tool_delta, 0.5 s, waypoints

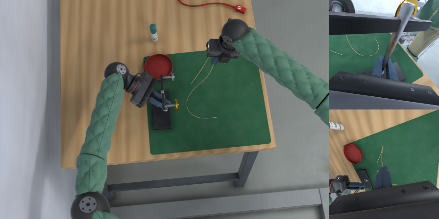R 82 1555 783, -28 96 2, 96 28 5, 0. L -96 1624 646, 80 45 -39, -44 0 -90, 12. Camera 1688, -6 93 36, 100 6 0

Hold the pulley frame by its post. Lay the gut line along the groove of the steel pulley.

R477386461526499470503 L500500500500500500488
